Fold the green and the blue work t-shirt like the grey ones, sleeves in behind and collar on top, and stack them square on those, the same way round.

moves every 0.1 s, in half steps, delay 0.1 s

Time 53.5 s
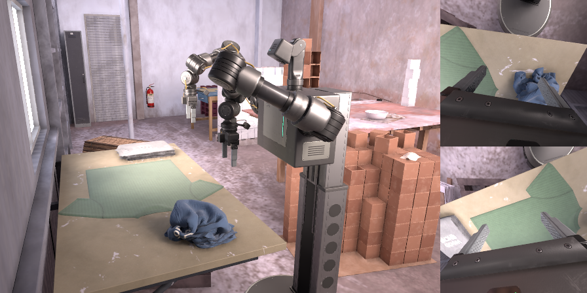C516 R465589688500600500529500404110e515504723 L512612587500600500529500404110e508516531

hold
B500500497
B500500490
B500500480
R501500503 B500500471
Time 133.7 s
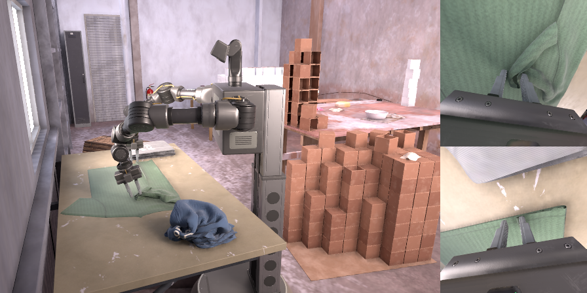C516 R373661736500600500592500539025e425561750 L404661612520598508596479517030e428560569

R485470489500500500505 L463500503493514521500
R487464487 L461500502492512523500
R489464490500502500500 L465498503493510521500
R485462487500508500500 L477494499496506513500
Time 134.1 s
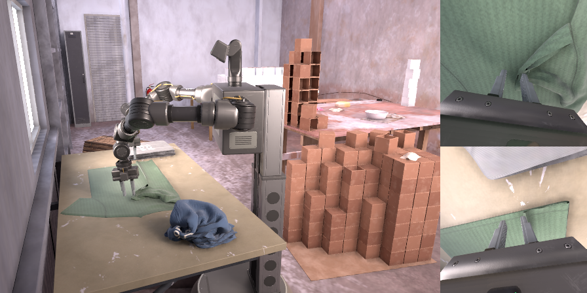C516 R370655733500600500592500539030e423558748 L396661613504600502600496507030e428558573

R486462485500514500504 L488490498
R487460483500518500500 L492486497
R489458484500520500500 L495484496500500500503
R488458485500518500500 L495486496
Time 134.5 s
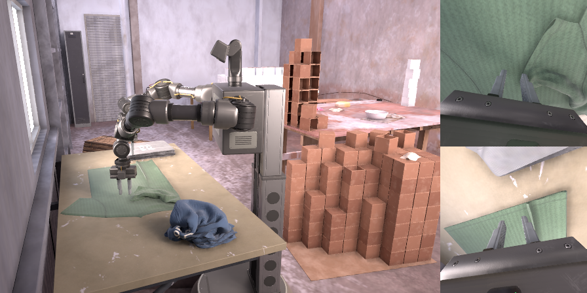C516 R367647730500600500596500528034e422554745 L393659613500600500600500505030e428556573

R486458485500518500504 L494486498
R487458483500518500500 L494486498
R487460483500518500500 L493486496
R486460485500518500500 L493486496
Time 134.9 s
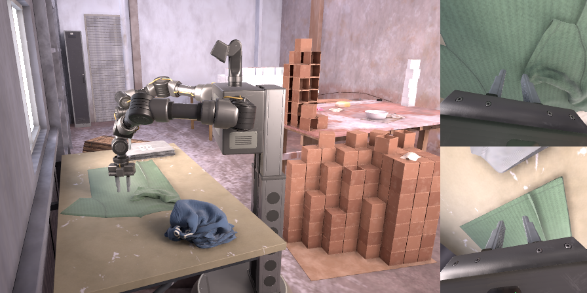C516 R364638727500600500599500515038e421550742 L392656612500600500600500505033e428554573

R489460484500518500500 L495484496500500500503
R491466482500518500500e491478476 L499470496
R491472482500516500503e493476477 L502454494
R492476480500514500500e493480477 L503446492
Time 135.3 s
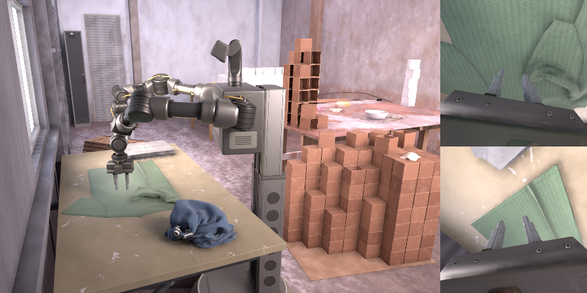C516 R362630723500600500600500501038e419545737 L391650611500600500600500505036e429549572

R492478480500514500500e494484479 L504448493500500500504
R492478479500516500500e493484477 L504448493
R494478481500514500503e494486479 L503450492
R496486488500508500500e496492486 L501468496
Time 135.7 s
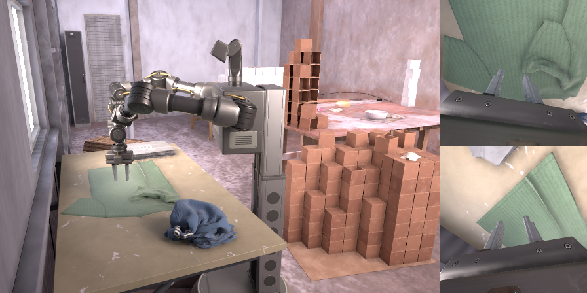C516 R360625719500600500599500490041e418542733 L392639610500600500600500505040e430540569

Re499494496
hold
hold
hold
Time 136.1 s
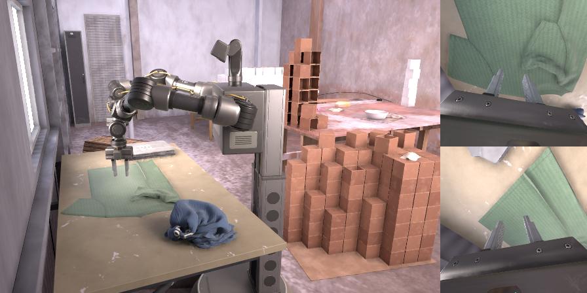C516 R360624718500600500599500487041e418541732 L392636609500600500600500505040e431540569

hold
R491504497497508501500 L488500492504484501500
R480510496492518504500 L473502485509470505500
R475512492492520504500 L466504482509466505500
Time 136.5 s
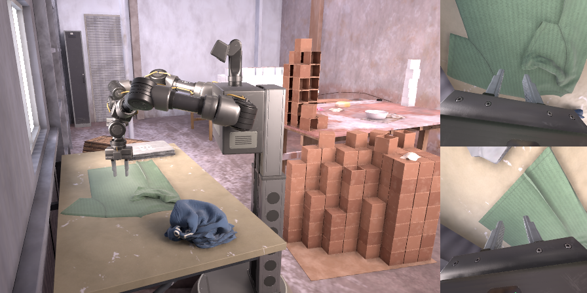C516 R358625717499600498599500483041e417543731 L390636608499600502599501513040e430541566

R473510491492520504500 L466504482509466505500
R475510492492520504500 L467502485510466508500
R477510492490520505500 L470502484510466508500
R477510492490520505500 L468502483508466507500
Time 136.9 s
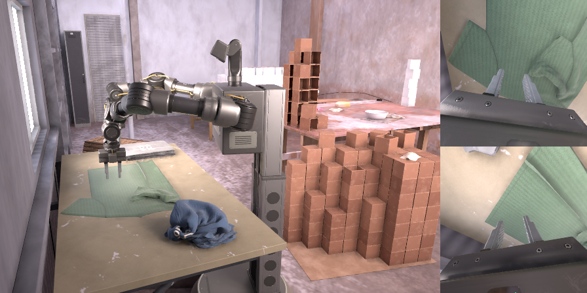C516 R353627716496600492595501468041e416547729 L382637605493599508592503538040e430545560

R477510494492520504500 L468502483509466505500
R475512494492520504500 L467504485509466505500
R475512492492518504500 L466504482508468507500
R475510492492518506500 L468502481508468507500
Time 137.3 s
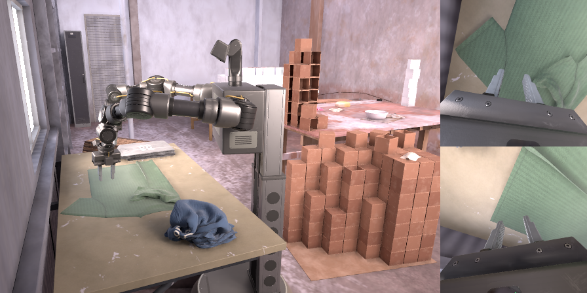C516 R347630714491599487589501454041e415551727 L375638601486598512579504561040e430548556

R475510494492520506500 L470502482509466505500
R477510494492520504500 L468502483508466507500
R475512494492520504500 L466502482510466508500
R475510492492520506500 L466502482511466506500
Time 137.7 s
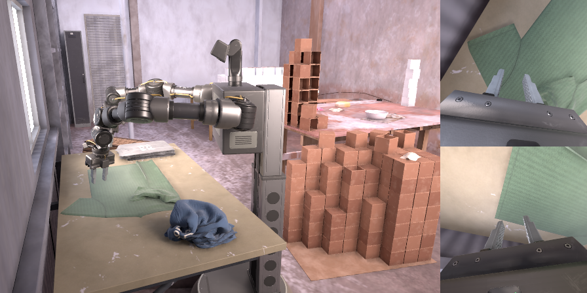C516 R342632713486597483581501441041e413555724 L368638597478597514561502579040e431552552

R475510492492520506500 L466504481508466507500
R477516494492520506500 L469506486505468510500
R477520494493522508500 L472512489503468511500
R477522494494522511500 L473516487500468513500
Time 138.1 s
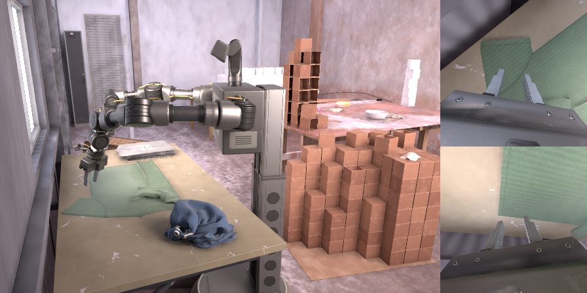C516 R337635711479596479571500429041e413560724 L361640593469594513539500592040e430556551

R477520494494522511500 L472516489500468513497
R478522495494524511500 L473516487500468513500
R478522495494524511500 L471516484500468513500
R479522493494522511500 L471516484500468513500
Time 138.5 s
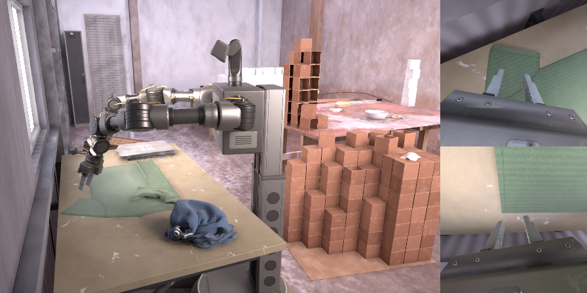C516 R332640710468593480557502418041e415565729 L355643590459591504515503599037e430561553

R477522494494522511500 L473516487500468513500
R477522494494522511500 L473516487500468513500
R479524493495522509500 L473516485500468513500
R478522495494522511500 L475514486500468513500
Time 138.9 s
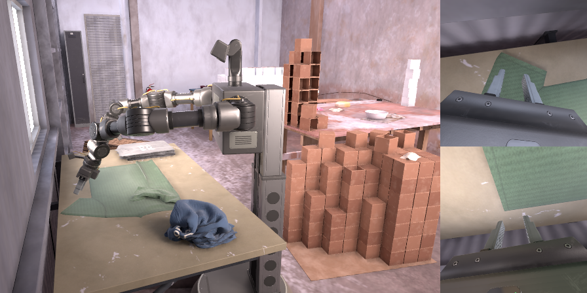C516 R327645708458589483542502409041e415570730 L349647587451587493490503600037e429566559

R478522495494522511500 L475516486500466513500
R478522495494522511500 L473516485500468513500
R479520493495522509500 L477514486501470511500
R489514496496514505500 L484508491499482508500
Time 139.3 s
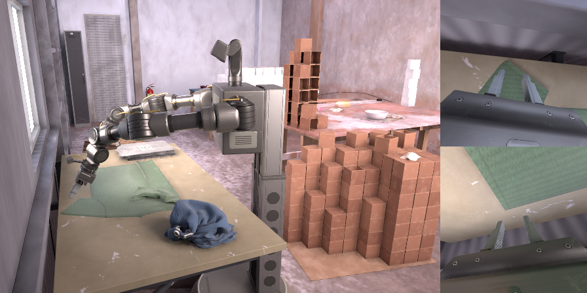C516 R322650707449585487526501403041e416576728 L343651584446582480466500594037e429572568

L495504496499494504500
L501498498
R502498501
hold
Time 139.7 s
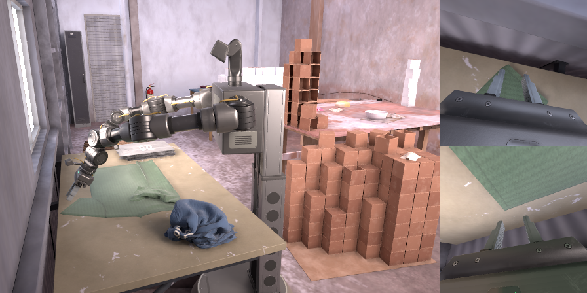C516 R321651707447584488522500402041e416577728 L342651583446581477461500592037e429573570

hold
R494514498 L495514496
R489528496 L490528491
R487536494 L489536490
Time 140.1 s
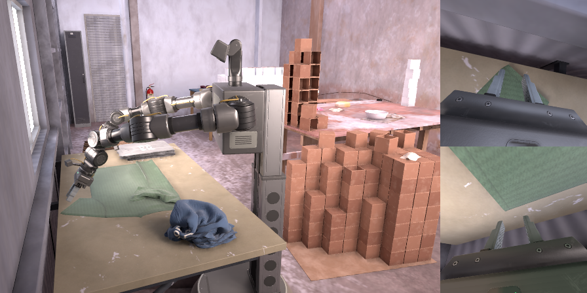C516 R320654707447584488522500402041e415579724 L341654582446581477461500592037e429576571

R487536496501500503500 L489536490
R492540497 L494540494
R498540499 L499538497500500500500
R500524500e499518470 L502526501
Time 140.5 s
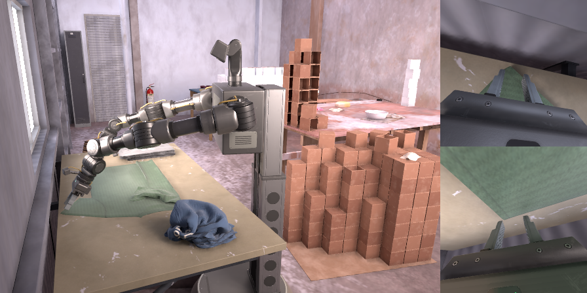C516 R318663706447584488522500402041e414585714 L339663581446581477461500592037e431583578

R501508498e500506494
R500500500500500500497e500498500
R500498500500500500496e499498497 L500498500500500500497
R501498498500500500509 L500500500500500500496
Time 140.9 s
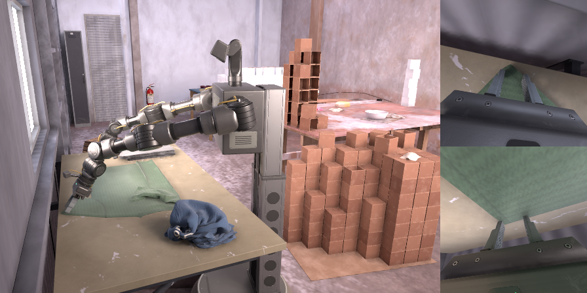C516 R318664706447584488522500402037e414585713 L339664581446581477461500592037e432584579

L500500500500500500508
hold
hold
hold
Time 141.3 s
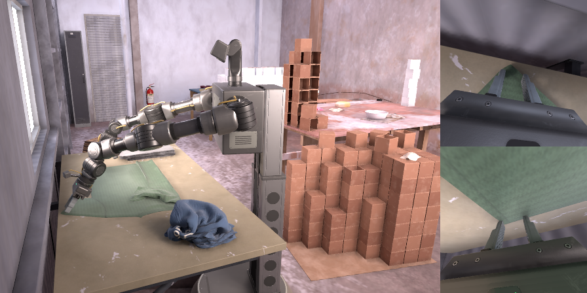C516 R318664706447584488522500402040e414585713 L339664581446581477461500592035e432584579

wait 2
R500502500 L500500500
R500504500 L500504500
R500506500 L502506501
R500506500 L500506500
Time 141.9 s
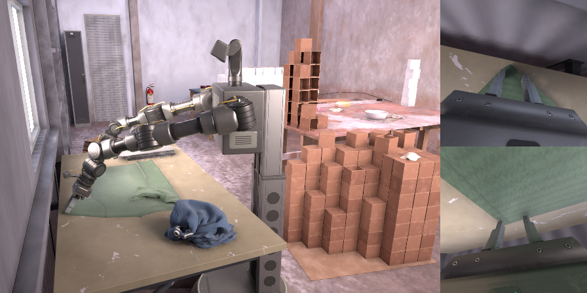C516 R318665706446584488522500402040e414586711 L339664581446581477461500592035e432585580

R502506501 L500508500
R500508500
hold
R500508500 L500508500
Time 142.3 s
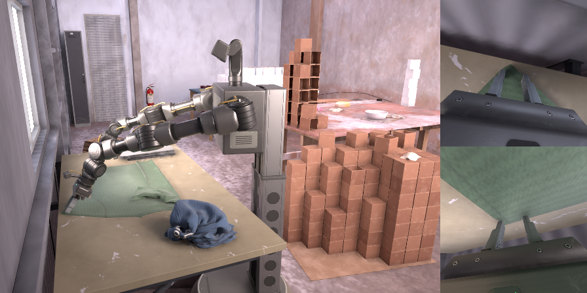C516 R318665706446583488522500402040e414586710 L339664581445581477461500592035e432585581

hold
hold
L500510500
hold
hold
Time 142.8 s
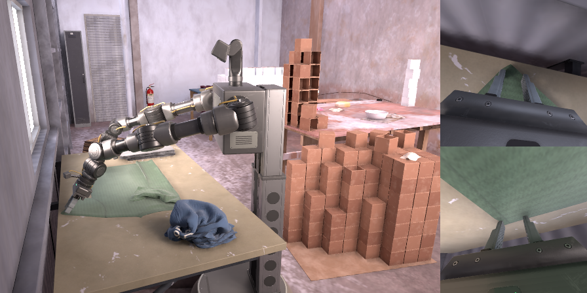C516 R318665706446583488522500402040e414586710 L339664581445581477461500592035e432586582

hold
R500510500501500498495 L500508500501500498496
R501510498
R501508498501500498490 L500510500501500498490
hold
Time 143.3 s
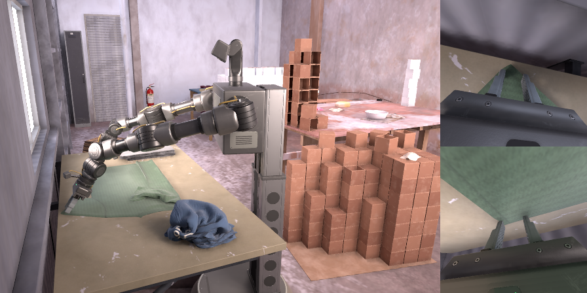C516 R318665706446584488522501402033e414586709 L339664581446581477461500592026e432586582

R503510499500500500494 L502510501500500500497
R503508497
R503508497499500497495 L500508500501500498495
hold
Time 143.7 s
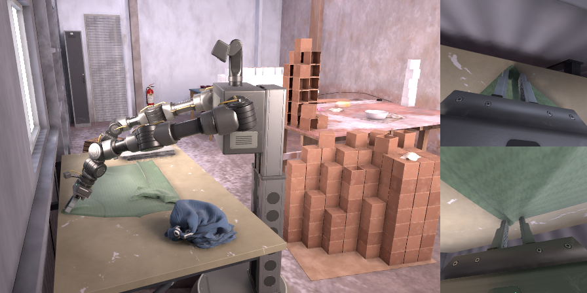C516 R318665705446583488522501402020e415586712 L339664581445580477461499592018e432586581

R501510496501500498495 L502510501499500497496
hold
R503508497501500498495 L502510501501500498496
hold
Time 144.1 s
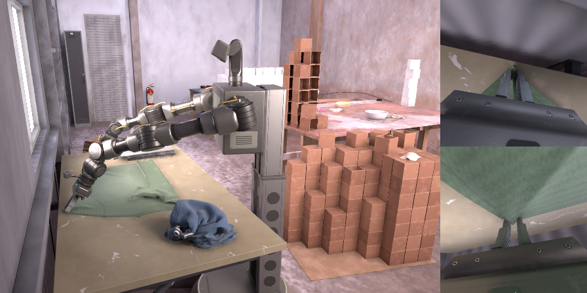C516 R318665705446583488522501402010e415586712 L339664581445580477461500592010e432586583

R501510498498500499497 L500510500501500498497
R501510496
L502508501501502498495
R503510497501500498500
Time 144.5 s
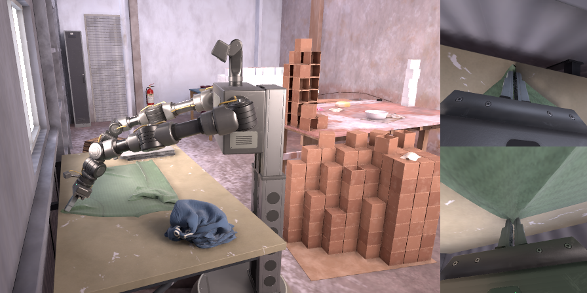C516 R319665705446583488522500402005e415586713 L339664581445581477461500592003e432586583

hold
hold
L500510500
hold
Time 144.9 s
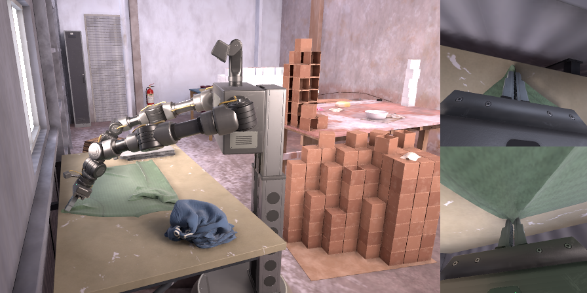C516 R319665704446583488522500402005e415586714 L339664581445581478462499592003e432586583

hold
hold
R502498501501498498500 L504482501499498497500
R504486501 L506458500499498496500e485444457
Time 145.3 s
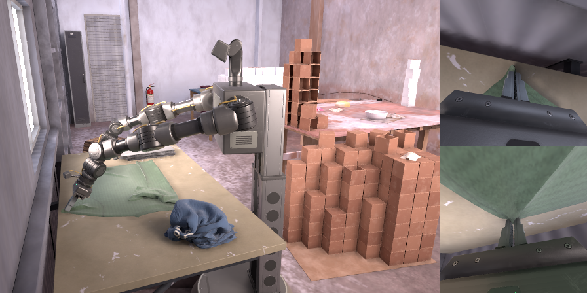C516 R319665704446583488522500402005e415585715 L339664582446581478461500592003e432584581

R503478503499498497500 L509444499e484434453
R507472504500496500495 L518440502501500496500e485444455
R509472503499496502500 L521440507501500496500e492448461
R509474503499498502500 L522444509
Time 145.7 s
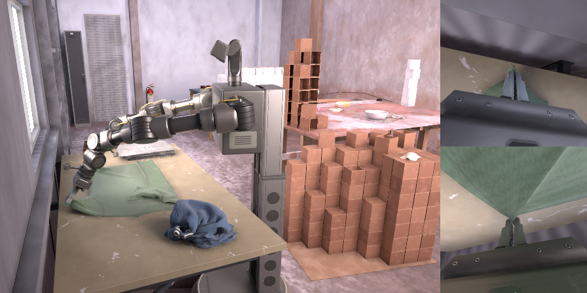C516 R320660705447584487524500403003e416582723 L341652582448582478461500592003e429571571

R509476505499498502500 L528448511501500498500
R511476506499498502500 L532448513501500496500
R515478505499498502500 L535450514
R517478506499498502500 L539452515501500496500
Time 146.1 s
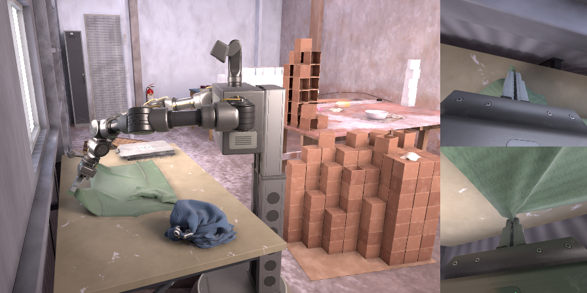C516 R322655706446583486526500403003e418579732 L348641585449583478461500592003e429561564

R516480508499498502500 L543456516
R516482508499498502500 L546458519
R518484508499498502500 L548462520499498496500
R519482506499496502500 L552466521e506460496
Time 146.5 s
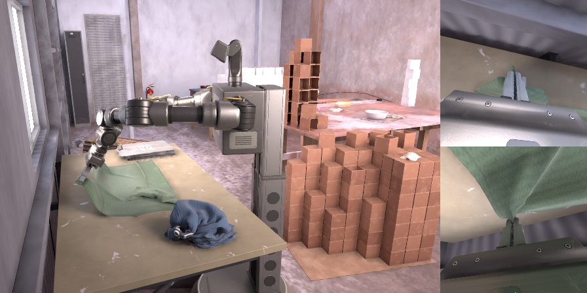C516 R326650707445582485527500404003e421577740 L357631589450584479461500592003e429554559

R520484509499496502500 L555468524501500496500e506446502
R522486509499498502500 L557472525e506444506
R524490510499498502500 L559478526501500496500e508442513
R522492509499498502500 L559482526e511440518
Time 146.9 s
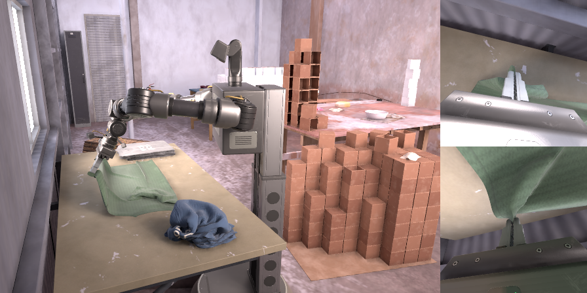C516 R330647709444581483529500404003e424576748 L369624594452585479461500592003e431542560

R523494508497498501500 L561486524501500496500e511444523
R523494508499498502500 L561488524e513446525
R524496510499498502500 L561494524501500496500e509462524
R522498509499498502500 L561500526e508470526
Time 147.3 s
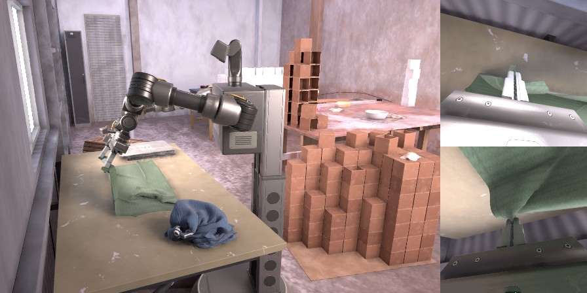C516 R335646711443580482531500405003e428575754 L382622600453586480461500592003e433531565

R522500509499496502500 L561504524501498496500e509472530
R522502509 L560506524e505482529
R522504509499498502500 L558512523499500496500e502494526
R523506508499498502500 L557516525e503490535
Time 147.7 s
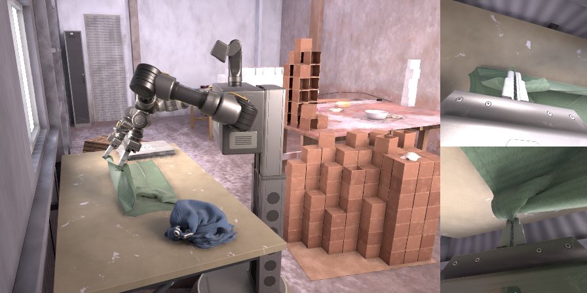C516 R340646713442579480533500405003e432576759 L396623605455587480461500592003e434527571

R521510507499498502500 L555520524501500496500e507486542
R520510509499498502500 L554524522e504496539
R520512509499496502500 L552530521501500496500e498512531
R516512508 L548532520e494520530
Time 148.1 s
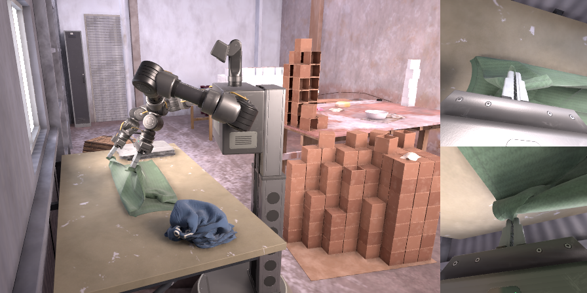C516 R345648715441578479534500406003e436577763 L408627610457588481461501592003e435527579

R515514505499498502500 L542536518501500496500e494524530
R515516505499498504500 L541540516
R515518507 L537542514501500498500
R513518506497498501500 L534544513501500498500
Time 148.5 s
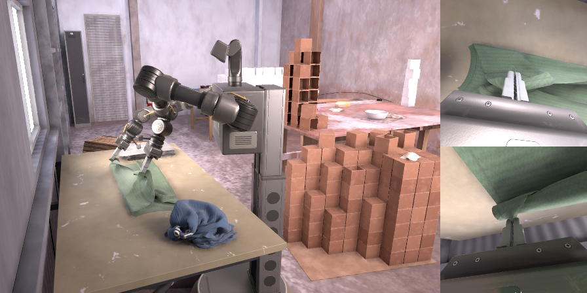C516 R348651716440577478535500406003e439579766 L417636614458589482461501592003e434533586

R511522504499496502500 L528548511501500496500
R508522503499496502500 L524550510
R506522502499498502500 L520552509501500498500e492554518
R508522503499498502500 L517554506501500498500e492556512
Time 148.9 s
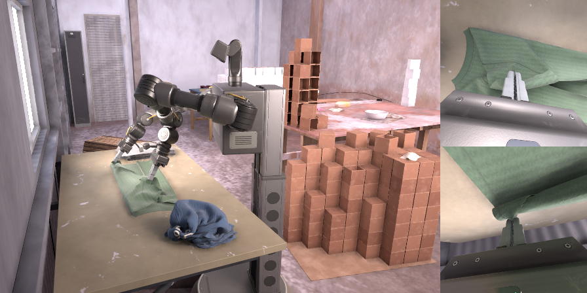C516 R350656717440576476538500407003e441581767 L423646617460590482461501592003e432543591

R506524502499498502500 L511556504501500496500e492554504
R504524501499498502500 L506552502
R501514498499498502500 L504532501
hold
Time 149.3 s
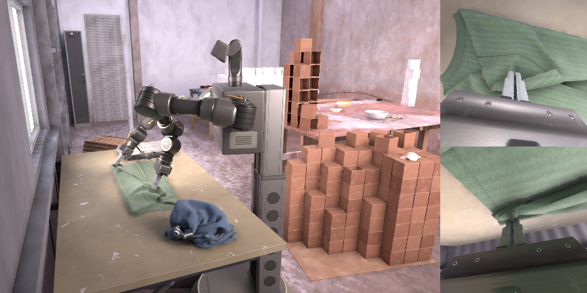C516 R351661718439575474539500408003e442584767 L425658618462591483461501592003e431553592

hold
hold
hold
hold
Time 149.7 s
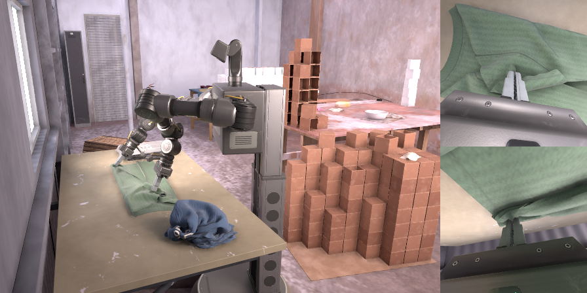C516 R351661718439575474539500408003e442584767 L425658618462591483461501592003e431553592

hold
hold
hold
R498482499 L497462497501500503500
R496464499500502500500 L491426495501500504500
